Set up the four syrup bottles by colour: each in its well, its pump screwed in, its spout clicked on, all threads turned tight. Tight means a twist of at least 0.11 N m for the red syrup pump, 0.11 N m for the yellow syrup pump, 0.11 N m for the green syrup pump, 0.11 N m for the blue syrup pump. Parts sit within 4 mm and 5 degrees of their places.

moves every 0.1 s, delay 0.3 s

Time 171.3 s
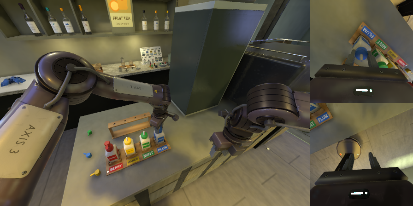C539 R564610298500600500600500509044e622532254 L505631344500600500436500423036e452526299

hold
L498501498
L499499499500500500500
hold
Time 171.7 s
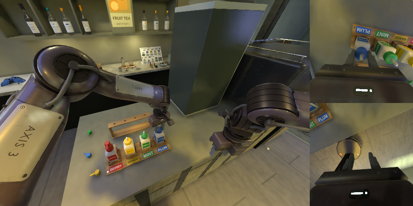C539 R564610298500600500600500509044e622532254 L505631344500600500412500453036e455523297

hold
hold
L499499498500500500510
L499499498500500500509
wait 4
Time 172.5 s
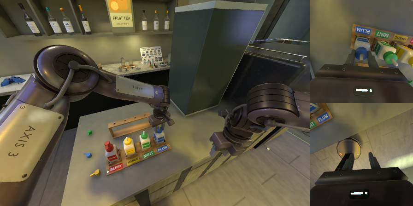C539 R564610298500600500600500509044e622532254 L506631343500600499412500453036e455523297

L499500499500498500500
L498500499501481500500
L498501498501459500500
L498501498500448500500
L498500499500446500500
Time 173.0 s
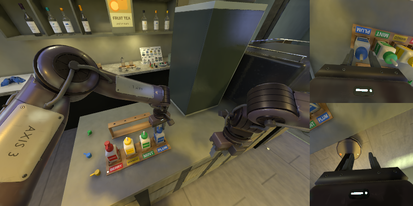C539 R564610298500600500600500509044e622532254 L506631343500600499412500452045e455523297

L498499499500446500500
L499499498500446500500
L499500498500446500500
L499500498500446500500
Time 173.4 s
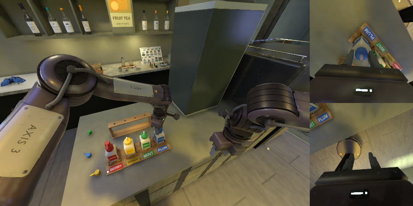C539 R564610298500600500600500509044e622532254 L505631343500600500465500406045e451528300

L499499499500446500500
L499499499500446500500
L499500498500446500500e500508502
L499500498501445500500e501504501
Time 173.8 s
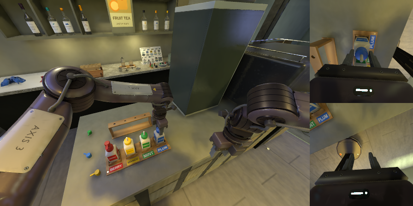C539 R564610298500600500600500509044e622532254 L505631343500600500546500411045e447535302

L499499498501446500500e503503501
L499499499500446500500e503502500
L499499499500446500500e504501500
L499500499500446500500e504501500
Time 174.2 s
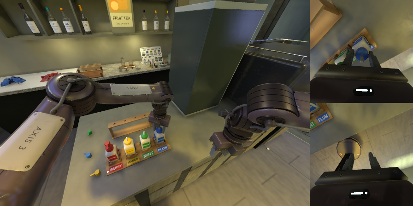C539 R564610298500600500600500509044e622532254 L505631343500600500597500474045e446539303

L499500499500445500500e503501500
L499499499500445500500e503502500
L499499499500446500500e503501500
L499499498500446500500e503501500
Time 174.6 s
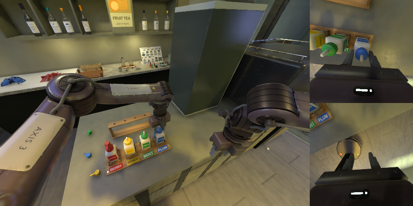C539 R564610298500600500600500509044e622532254 L506631343500600500584500554045e446539303

L499499499500445500500e502501500
L499500499500446500500e503501500
L499500499500446500500e504501500
L499499499500446500500e502502500
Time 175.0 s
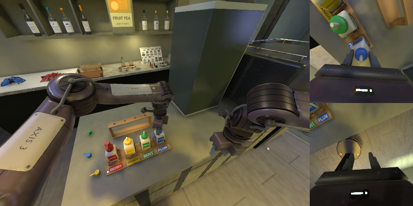C539 R564610298500600500600500509044e622532254 L506631343500600500517500599045e446539303

L499499499500445500500e502502500
L498499498500445500500e502504501
L498499498500446500500
L498500499500447500500e498511502
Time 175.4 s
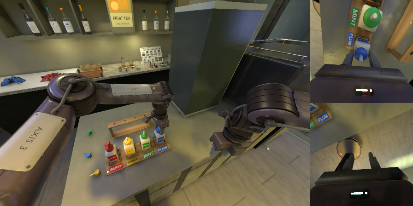C539 R564610298500600500600500509044e622532254 L506631343500600500439500579045e446539303

L498500499500464500500
L499499499500486500500
hold
L499499498501501500485
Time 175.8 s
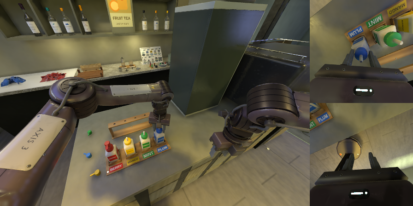C539 R564610298500600500600500509044e622532254 L505632343500600500400500508045e445542304

hold
hold
hold
hold
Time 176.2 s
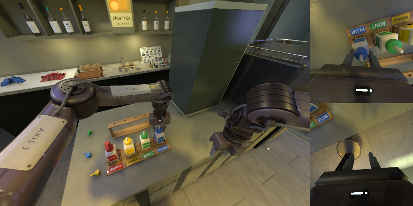C539 R564610298500600500600500509044e622532254 L505631343500600500400500496045e445543304

hold
L499499499500501500500
L499499499500518500493
L499500499500540499504
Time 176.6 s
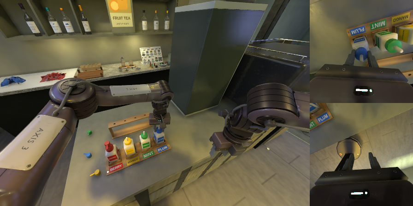C539 R564610298500600500600500509044e622532254 L505631343500600500400500496036e445543304

L499500498500552500500
L499500498500554500500e507486496
L499500498500554500500
L499500498500555500500
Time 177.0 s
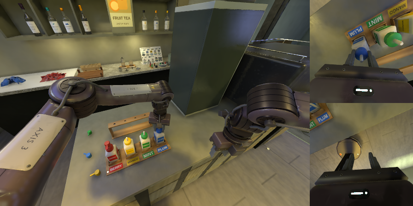C539 R564610298500600500600500509044e622532254 L505631343500600500403500526036e445541304

L499500498500555500500
L498500498500554500500e511486495
L498499498500554501500
L498499498500554501500
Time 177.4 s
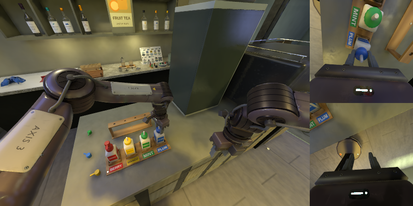C539 R564610298500600500600500509044e622532254 L506631343500600500454500589036e447535302

L498499498500554500500
L498499498500554500500e505499499
L498499498500554500500e503503501
L498500499500554500500e504501500
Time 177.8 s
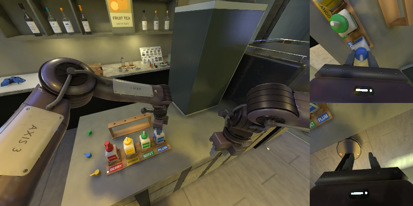C539 R564610298500600500600500509044e622532254 L506632343500600500535500594036e451529300

L498499499500555501500e505502500
L498499498501555501500e504503501
L498500498500554501500e503502500
L497499499500554501500e505500499
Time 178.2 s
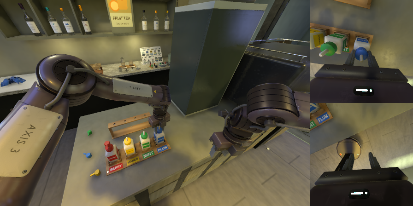C539 R564610298500600500600500509044e622532254 L506632343501600500593499538036e451527299

L497499499500554501500e504502500
L498499498500554500500e504501500
L498500499500555500500e504502500
L498500499500555501500e504504501
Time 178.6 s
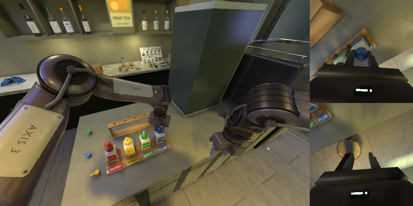C539 R564610298500600500600500509044e622532254 L505632343500600500590500456036e451527299

L498499499501554501500e504503501
L499499499501554500500e504500500
L498499499500555500500e504501500
L499499499500555500500e504502500
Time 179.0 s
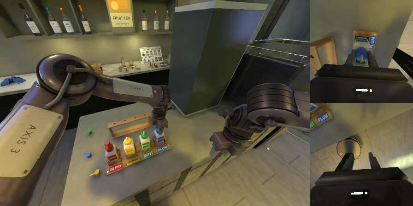C539 R564610298500600500600500509044e622532254 L505632343500600500528499404036e451527299

L499499499500554500500
L499499499501553500500
L499499499501536500500
L499499499500514500500
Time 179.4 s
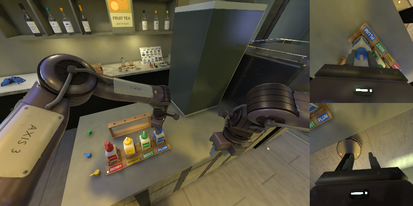C539 R564610298500600500600500509044e622532254 L505632343500600500448500415036e452527299

hold
hold
L498499499501500500510
hold
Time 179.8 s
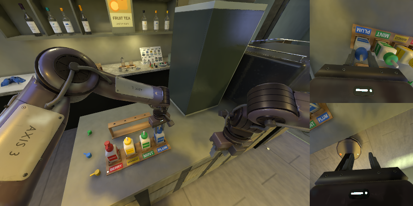C539 R564610298500600500600500509044e622532254 L505632343500600500412500453036e454524297

L499499499
hold
L499500498500499500500
L499500498500485500500
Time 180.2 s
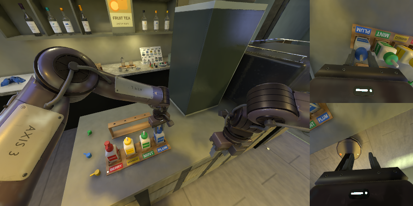C539 R564610298500600500600500509044e622532254 L505632343500600500412500453036e454524297

L499499499500468500500
L498499499500459500500
L498500498500457500500
L499499499500457500500
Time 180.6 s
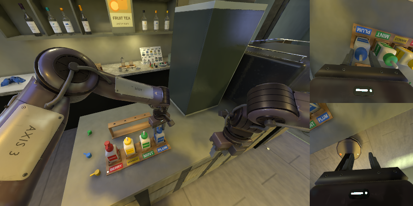C539 R564610298500600500600500509044e622532254 L505632343500600500417500445046e454524298

L499499499500457500500
L499500498500458500500
L498500498500459500500
L498499498500472500500
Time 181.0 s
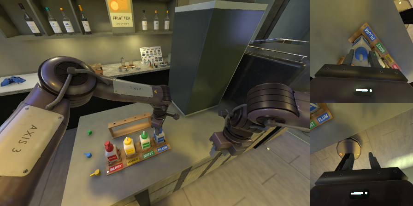C539 R564610298500600500600500509044e622532254 L505632343500600500467500406046e450529300

L499499499500489500500
hold
L499499498500500500484
hold
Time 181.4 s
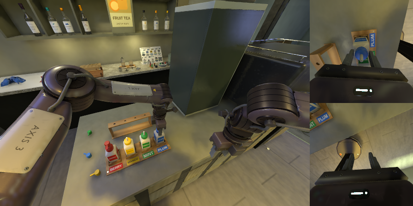C539 R564610298500600500600500509044e622532254 L505632343500600500522500402046e448534302

hold
hold
hold
L499500499
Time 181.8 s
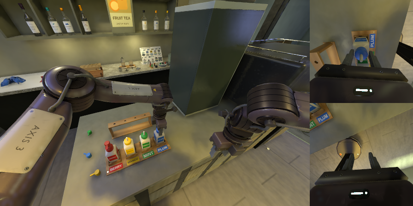C539 R564610298500600500600500509044e622532254 L505632343500600500524500403046e448534302

L499500499500502500500
L499500499500515500493
L499500499501531500500
L499500499501540500500
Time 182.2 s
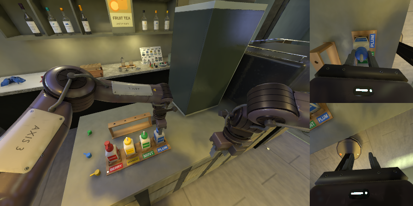C539 R564610298500600500600500509044e622532254 L505632343500600500524500403036e448534302

L499500499500542500500
L498500499500542500500
L498500499500541500500
L498500499500535500500
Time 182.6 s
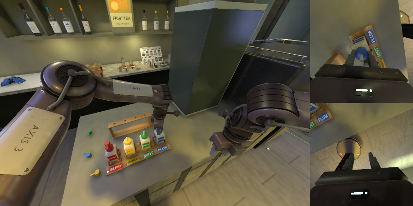C539 R564610298500600500600500509044e622532254 L505632343500600500476500403036e450531301

L498500499500528500500
L498500498500524500500
L499500498500523500500
L499499497500516500500
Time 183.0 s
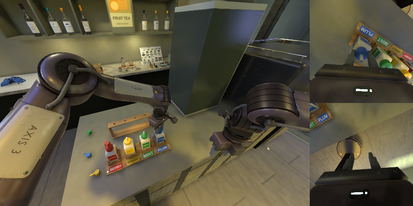C539 R564610298500600500600500509044e622532254 L505632343500600500428500431036e452527299

L499499497500508500500
hold
hold
L499499497500502500514
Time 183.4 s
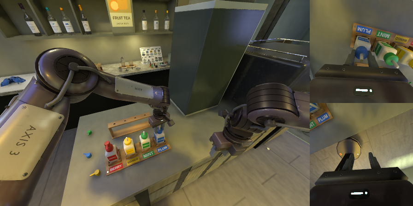C539 R564610298500600500600500509044e622532254 L505632343500600500413500451036e454524297

hold
hold
L499500497499501500500
hold
hold
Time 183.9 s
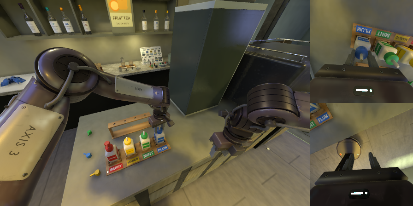C539 R564610298500600500600500509044e622532254 L505632343500600501412500452036e454524297

L499495499500498500500
L499486499500494500500
L497474499500488500500
L493461499500481500500
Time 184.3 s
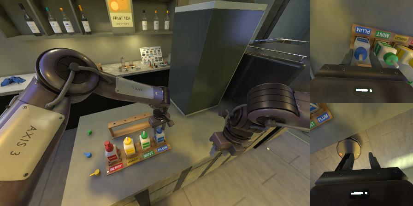C539 R564610298500600500600500509044e622532254 L505632343500600500412500453050e454524297

L484457500500475500500
L469464503500471500500
L457476505500470500500
L449489506500473500500
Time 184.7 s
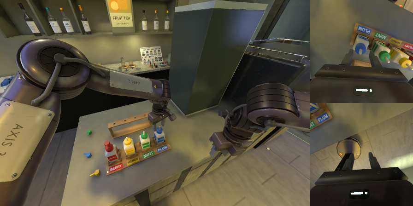C539 R564610298500600500600500509044e622532254 L504621343500600500422500437050e451519295

L446498506500476500500
L446501506500476500500e462510500
L447500505500476500500e463511499
L446500505500476500500
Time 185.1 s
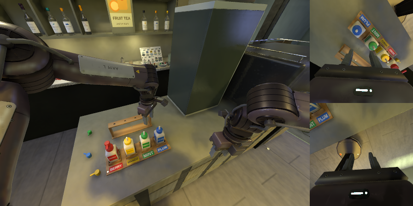C539 R564610298500600500600500509044e622532254 L487610346500600500456500410050e437514293

L446499505500476500500
L446499506500477500500
L446499506500477501500
L446500506500476501500
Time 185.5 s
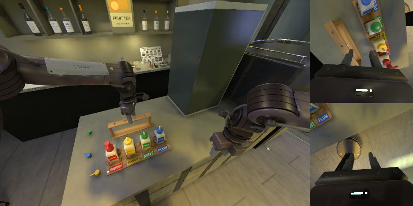C539 R565610298500600500600500509044e622532254 L464611349500600500492500400050e419518291

L447500506500476500500
L447499506500476500500
L446499506500476500500
L446500506500476500500
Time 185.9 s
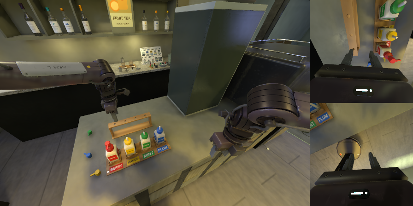C539 R565610298500600500600500509044e622532254 L440611352500600500528500404050e408520286

L447500506500476501500
L448499505500477501500
L449500505500477500500
L451503505500476500500
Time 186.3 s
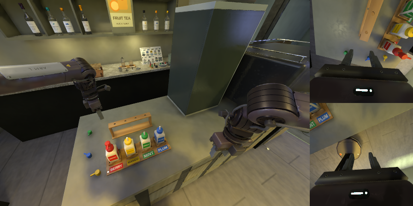C539 R565610298500600500600500509044e623532254 L417611356501600500561499421050e400524283

L456512505500475501500
L466528504500472501500
L476542502501470501500
L484549501501471501500
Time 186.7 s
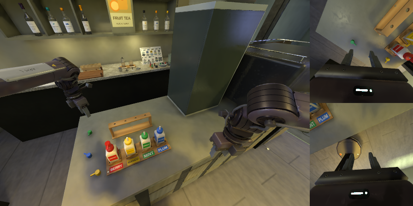C539 R565610298500600500600500509044e623532254 L394612358501600499586499448050e398529284

L491550500500472500500
L496550499500474500500
L498545499501478501500
L499534498501484501500e505530505
